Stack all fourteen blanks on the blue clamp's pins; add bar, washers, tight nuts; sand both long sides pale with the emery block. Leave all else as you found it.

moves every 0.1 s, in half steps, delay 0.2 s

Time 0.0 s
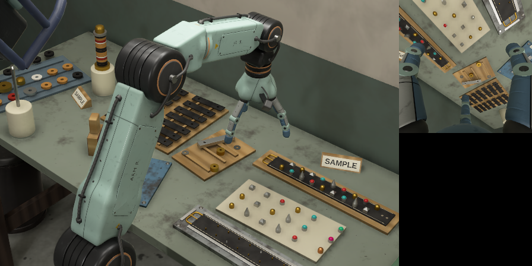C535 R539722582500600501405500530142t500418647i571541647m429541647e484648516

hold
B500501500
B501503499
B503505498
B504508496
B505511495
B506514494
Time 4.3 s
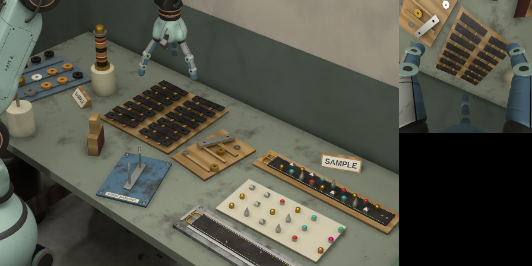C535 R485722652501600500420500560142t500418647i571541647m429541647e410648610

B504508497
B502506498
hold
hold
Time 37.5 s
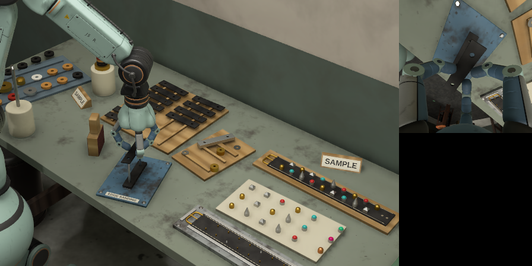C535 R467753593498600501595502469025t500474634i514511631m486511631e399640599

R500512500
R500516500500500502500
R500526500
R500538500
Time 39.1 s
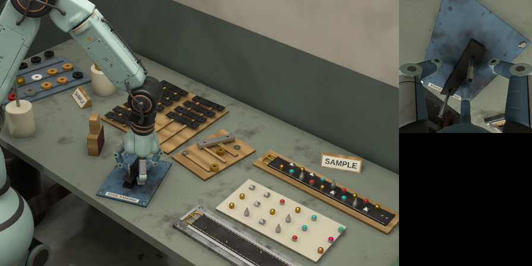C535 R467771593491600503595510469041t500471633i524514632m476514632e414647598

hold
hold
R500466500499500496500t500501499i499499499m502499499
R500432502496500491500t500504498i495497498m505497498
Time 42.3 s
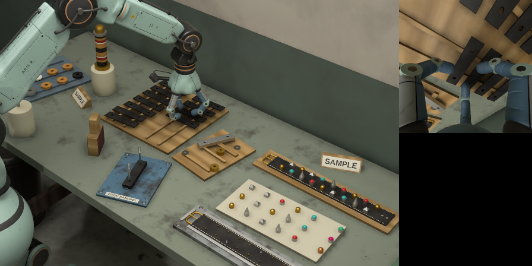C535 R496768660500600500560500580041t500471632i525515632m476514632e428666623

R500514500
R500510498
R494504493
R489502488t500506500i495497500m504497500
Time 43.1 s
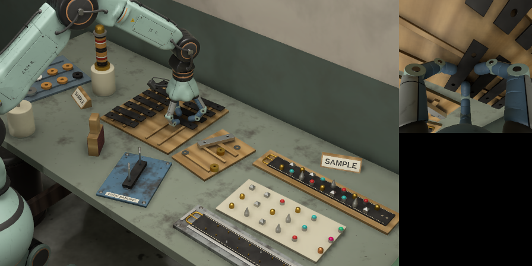C535 R495772658501600500560499580032t500476633i520512633m480512633e428666623

Rt500502499i497497498m504496498
Ri497497498m505496498
R500502500t500504499i496497498m505496498
R500494500
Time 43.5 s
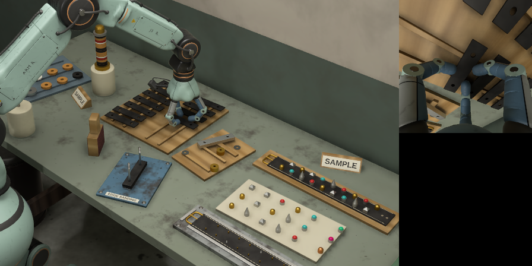C535 R495773659500600500560500580030t500475632i518511632m481512632e429667624

R500484500
R499458496500502500500t500504498
R496438489500506500500
R487434468500518500500t500506497i496496497m504497498
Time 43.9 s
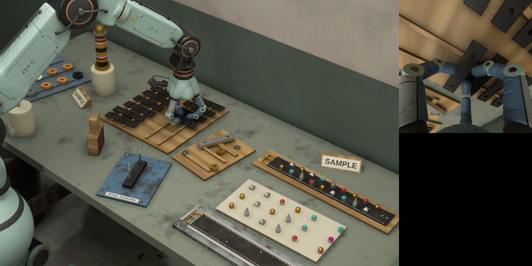C535 R495770659500600500560500580026t500475633i516511632m484510631e428666623

R477446448500528500500
R472462434498534502500
R472480432498536502500
R472488432498538500500
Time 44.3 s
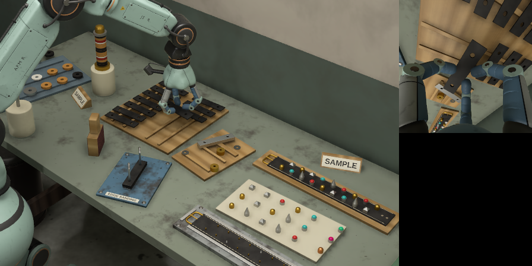C535 R491757650501600500572499570024t500475633i515510631m486510631e422658618

R472488432500538500500
R472486432500538500500
R471488430498536500500
R472490432498536500500
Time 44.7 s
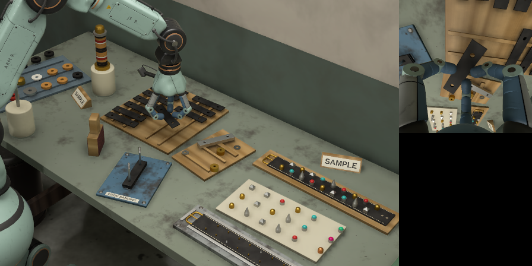C535 R485754635500600501589499546024t500475633i514510631m487510630e415651611

R472492432498536500500
R472492432500538500500
R472494432500538502500
R469496431498536502500
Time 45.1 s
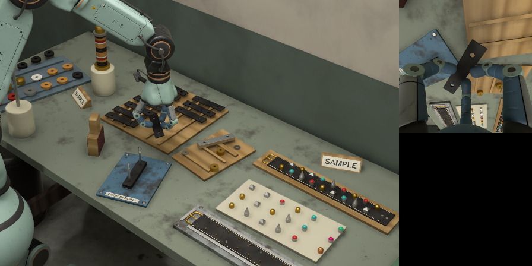C535 R479753621500600500598500521023t500475633i514510631m487510630e407645606

R472498432498536500500
R472500432498536500500
R472502432498536500500
R473504438498534500500
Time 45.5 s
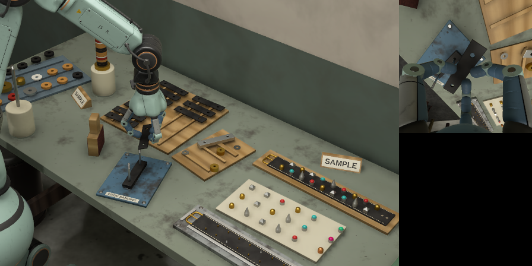C535 R472752604500600500599500489023t500475633i514510631m487510630e400641601

R477504448500528500500
R488502470500516500500
R496500489498506500500
R500500500
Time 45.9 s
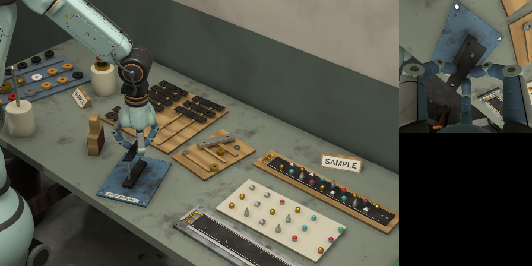C535 R467753593500600501595500470023t500475633i514510631m487510630e397640599

hold
R502502500500500502500
R502508502504498509500
R502516502507498515500
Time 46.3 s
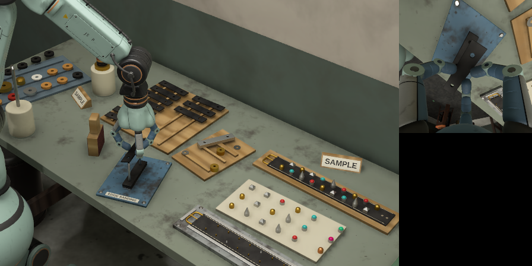C535 R467753593500600500595500469023t500475633i514510631m487510630e397640599

R502516500508500517500
R502512500505500515500
R502510500
R500516500
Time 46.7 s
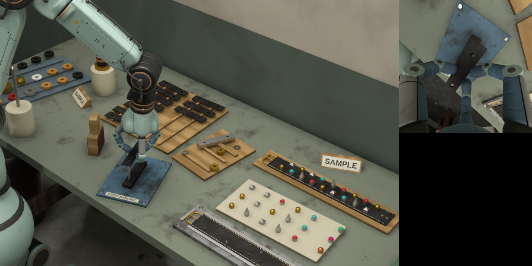C535 R467755593489599504595511470023t500475633i514510631m487510630e404642598

R498526500
R500540500
R500550500t500504499i499499501m500498501
R502550500500500500500
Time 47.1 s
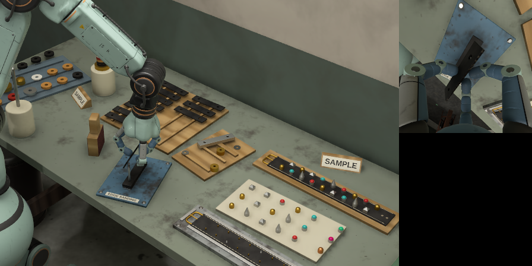C535 R467760593487599505594514470018t500478631i512507629m488508629e407644598

R502542500t500501501i502502502m497501502
R500532500t500495501i509505502m491505502
R500516500t500491502i513507503m488507503
Rm490506502
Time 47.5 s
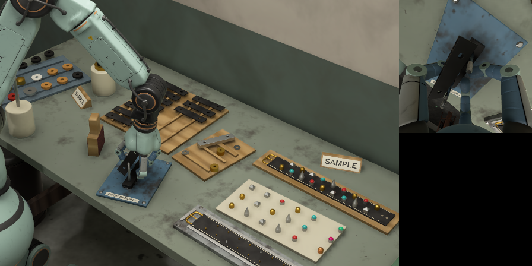C535 R467769593487599505594514470017t500480631i512508630m487507631e414647598

R500500500
Rm497502500
hold
hold
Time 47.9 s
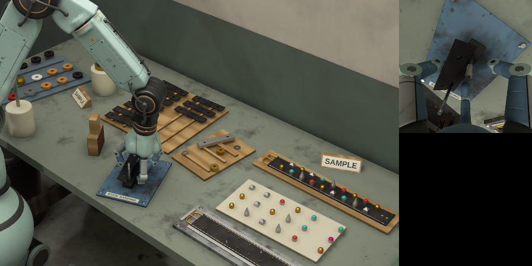C535 R467771593487599505594514470040t500472633i524514633m476514633e415647598

hold
hold
R500468500499500496500
R500436502496500491500
R499412504496498489500
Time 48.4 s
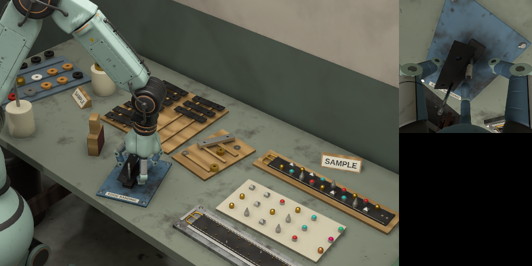C535 R467771593487599505594514470041t500472633i524514633m475514633e415647598

R502408512496494489500
R518440537496484489500
R530478567496472491500
R537498582499464494500
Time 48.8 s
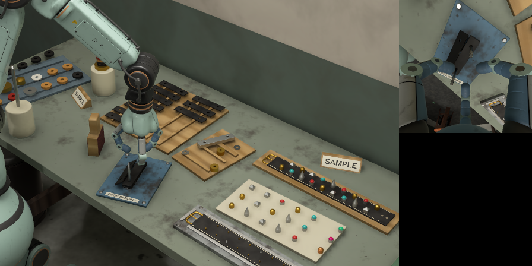C535 R468754594495600502596505472041t500472633i524514633m475514633e401641599

R537504582502464498500
R537506582502464500500
R540508584500464500500
R539512582500464500500
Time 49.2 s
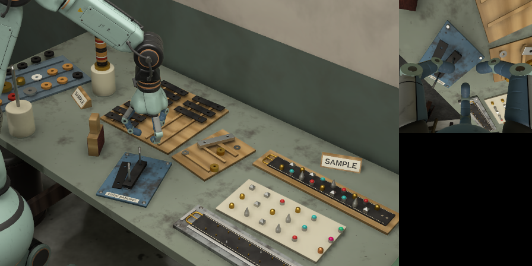C535 R475751610500600500600500495041t500472633i524514633m475514633e403642602

R537512580502464500500
R537512582502464500500
R537514582502464500500
R537514580502464500500
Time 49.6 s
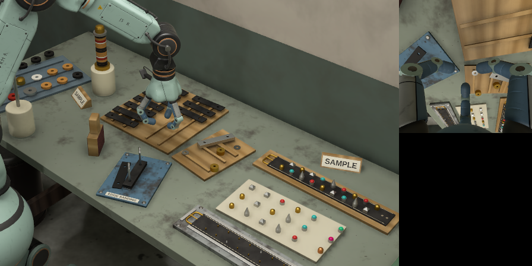C535 R483753628500600499597501523041t500472633i525514633m475514633e411648608

R537514580502464500500
R537518578502464500500
R536522576502464500500
R534526575502464498500
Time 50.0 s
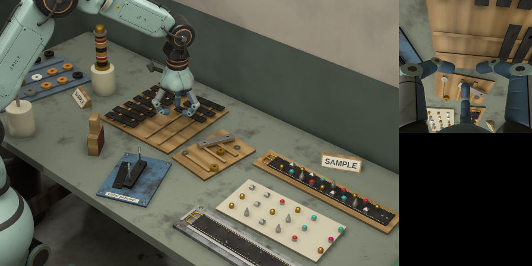C535 R492756646499600499588501548041t500472633i525514633m475514633e420656616

R531532569502464498500
R525536554502468500500
R519538541502474500500
R511526522500486500500
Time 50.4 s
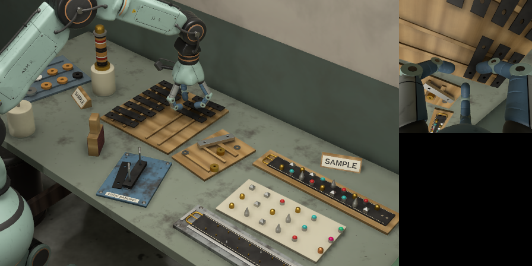C535 R499761662500600499571500570041t500472633i525514633m475514633e429667624

hold
hold
hold
R498510498
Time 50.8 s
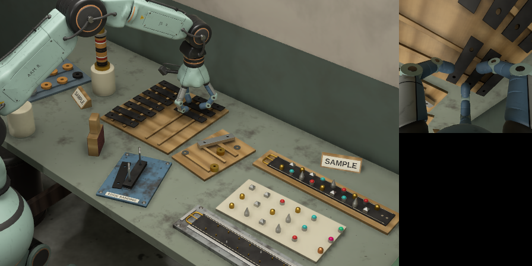C535 R502767668500600499562501578041t500472633i525514633m475514633e432673627

R498520498
R500522498
R500520500
R500514500
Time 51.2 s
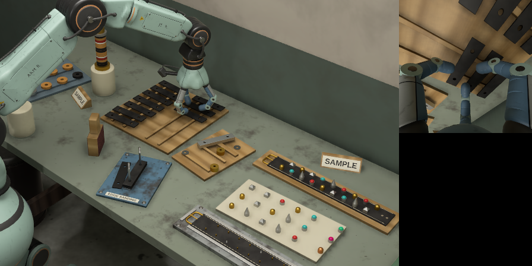C535 R501769668500600499562501578041t500472633i525514633m475514633e432673628

R500508500
R497504495
R492502491t500507500i495497500m505497500
R495504497m509495500
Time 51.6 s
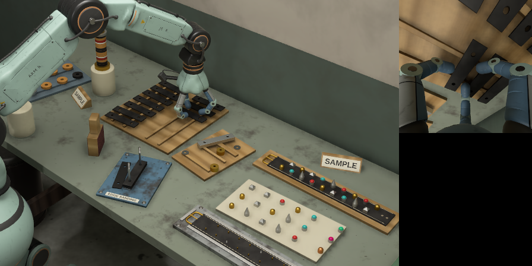C535 R501772668500600499562501578041t500472633i525514633m475514633e433674628

R502506502m504497500
R503506504t500499500i500499500m505497500
Rt500500499i498498498m501498498
Rt500502498i495496497m504496497
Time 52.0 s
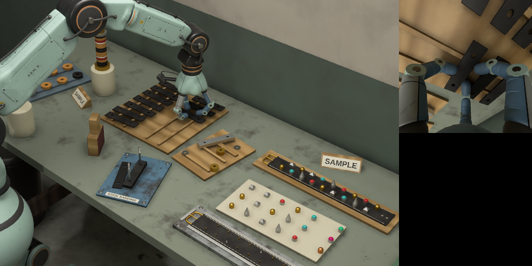C535 R501772667500600499562501578032t500476633i521513633m480513633e433674628

hold
Ri497497498
R500496500i499497499m501497499
R500484500
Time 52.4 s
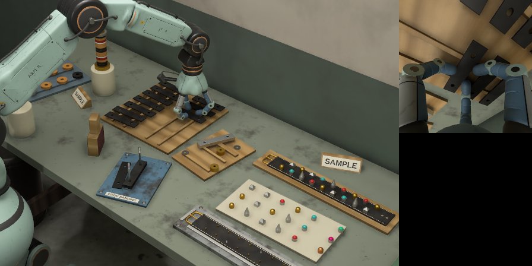C535 R501773667500600499562501578030t500475632i518512632m482512632e433674628

R500458498502502500500
R496438489502506500500t500504498i497497498m503497498
R484436464500516500500t500506498i496497498m504496498
R474446442498528500500
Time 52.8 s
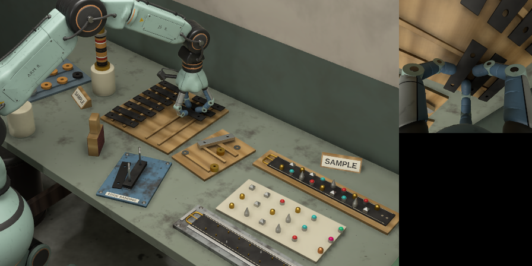C535 R501768667500600500563500578029t500475632i518511631m483511632e432672627

R467464427498534500500
R466478423500536500500
R466486423500536500500
R466488423498536500500
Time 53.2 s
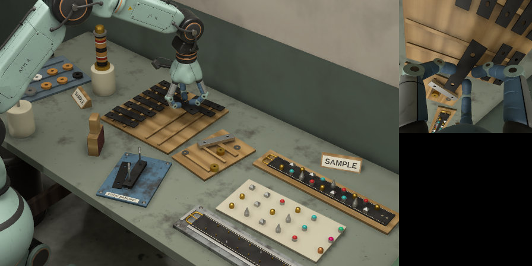C535 R495757653500600500578500562025t500475633i515511630m486511631e422658618

R465488421498536500500i500496499
R464490424498536502500
R463490422500538502500
R466490423500536500500
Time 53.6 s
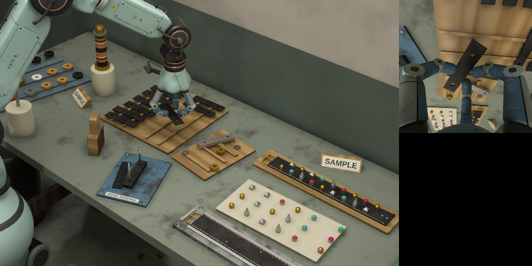C535 R488754639501600500591499542025t500475633i515511630m486511631e416652612

R465492421498536500500
R463494422498536500500
R466496423498536500500
R466496423498536502500i499497499
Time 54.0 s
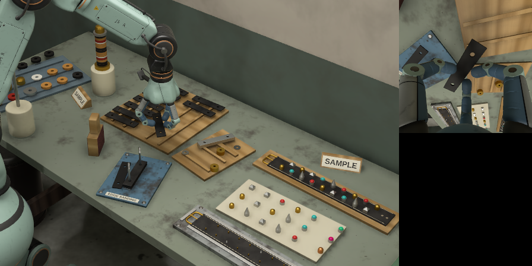C535 R480752621500600500599500515025t500475634i515511631m486511631e408645605

R466500423498536502500
R464502424498536500500
R467504431498532500500
R474504444500526500500
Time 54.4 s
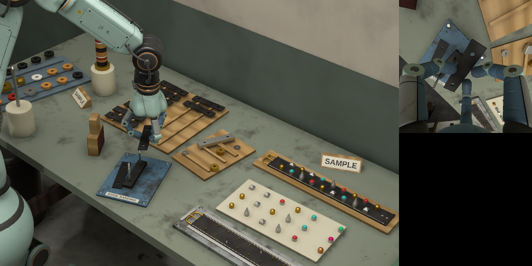C535 R472752603500600500599500485025t500475634i515511631m486511631e399641600

R487504468500516500500
R496500491
R500500500498500500500
hold
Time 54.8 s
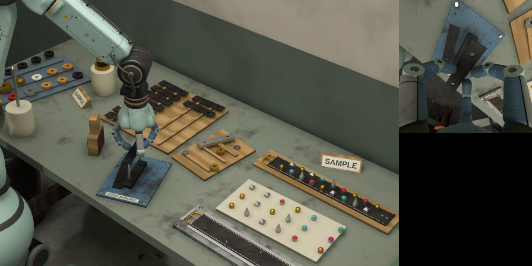C535 R467753593500600501595500469025t500475634i515511631m486511631e397640599

hold
R500504500
R498510500500498500500
R500512502
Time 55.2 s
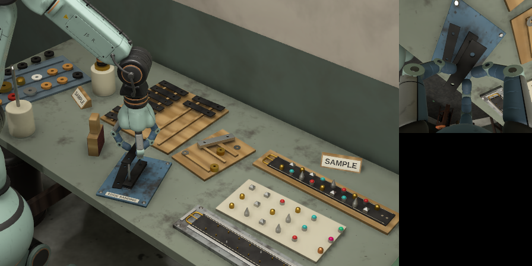C535 R467753593500600500595500469025t500475634i515511631m486511631e397640599

R500510502
R500512500
R500516500
R500526500
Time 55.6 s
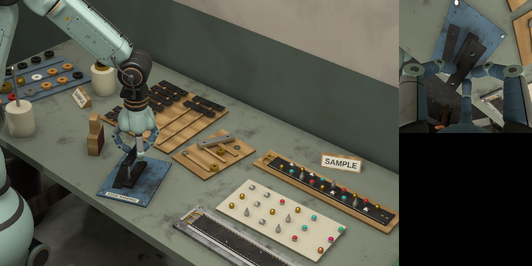C535 R467755593500600500595500470025t500475634i515511631m486511631e398640599

R500536500
R500546500
R500550500
R500542500t500503498i502499500m498498500
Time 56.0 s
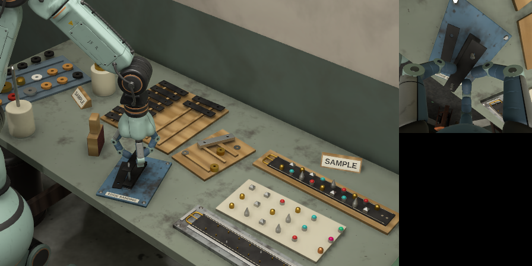C535 R467760593500600500595500470025t500475634i515511631m486511631e402642599

R500530500t500499499i507501501m493501501
R498516500t500497500i510503502m489503502
Rt500496500i509504502m490504501
Rt500497500i505503501m494503501
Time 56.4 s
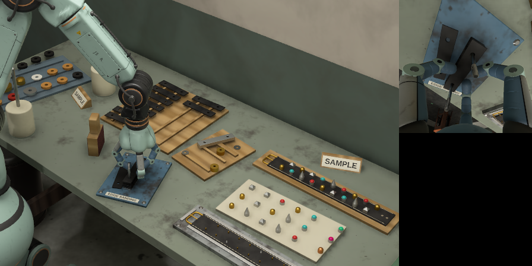C535 R467770593500600500595500470029t500474633i518511631m483511631e408644599

hold
R502496500t500496501i507504505m493504505
R502474500t500492509i513508514m487508514
R500448500t500486513
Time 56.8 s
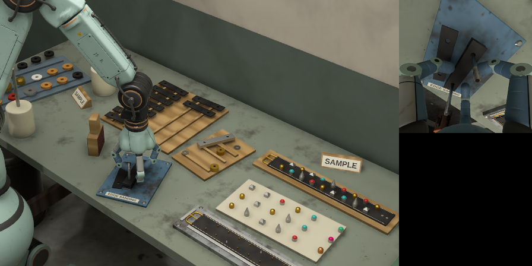C535 R467770593500600500595500470042t500471633i525514632m475514633e408644599

R498426498
R492420500500498500500
R469436506499490496500
R441462512499482494500
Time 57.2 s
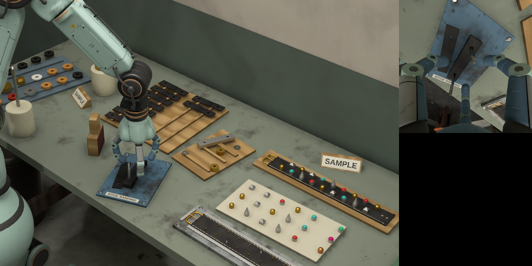C535 R467760593500600500595500470071t500458645i538522646m462522646e401641599

R428494515498480492500
R431526512496480493500
R457556507
R486572503500496500500
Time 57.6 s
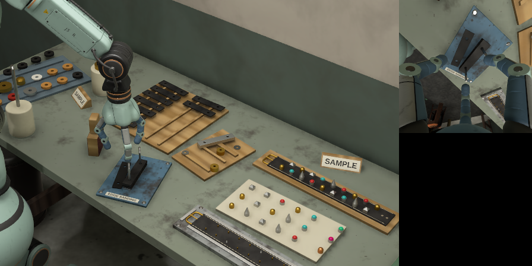C535 R456751595505600500598495480072t500456646i538522646m462522646e384637599

R498568502
R500548500
R500524500
R500508500
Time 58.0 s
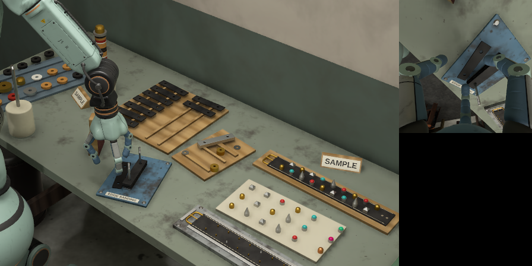C535 R451765596507600499599493486072t500456646i538522646m462522646e389638599

hold
hold
R498510500
R496520499
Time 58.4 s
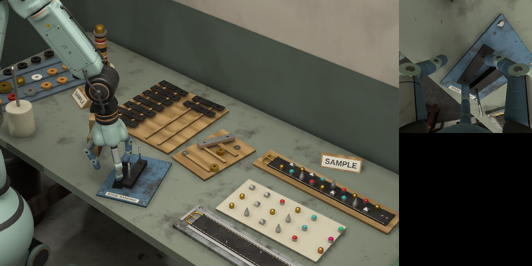C535 R451768596507600499599493486072t500456646i538522646m462522646e392639600

R498520500
R500514500
R498508500500502500500m501500500
R495508503500504500500m501500500
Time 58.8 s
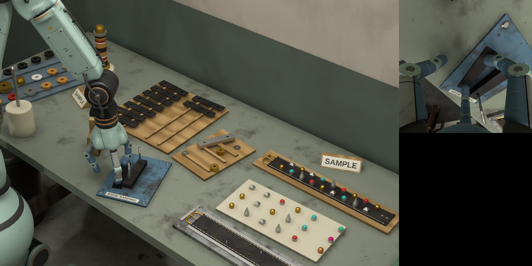C535 R451771596507600499599493486072t500456646i537522646m461522646e394639600

R489508506500510502500
R482508510500516502500
R478508513500518502500i501498500
R478508513500518502500m501498501
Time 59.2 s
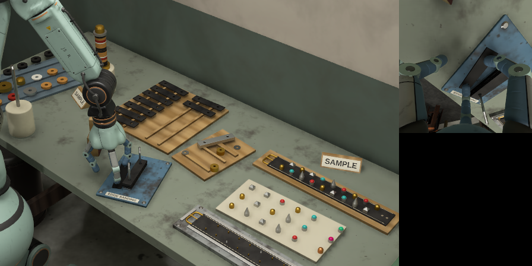C535 R449771597508600499598492480072t500456646i537523646m462523646e393639600

R486506509499512504500i502497501m501497501
R491504504499508504500
R494496501500504502500m500498500
R496486501t500504495i495495493m504496493
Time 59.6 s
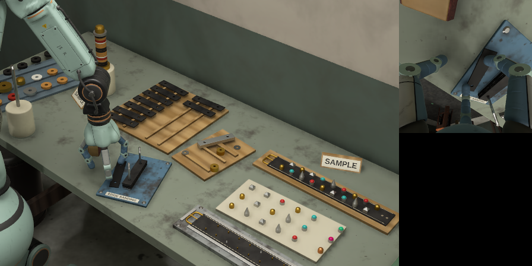C535 R446771599507600498595492470071t500456646i537523645m463522646e390639600

R506486499501500504500t500509492i499500500m509495486
R513492495t500512488m509496488
R517500494501500504500t500511491i502502502m505498495
R519500494501500506500t500504500i493496496m499501504
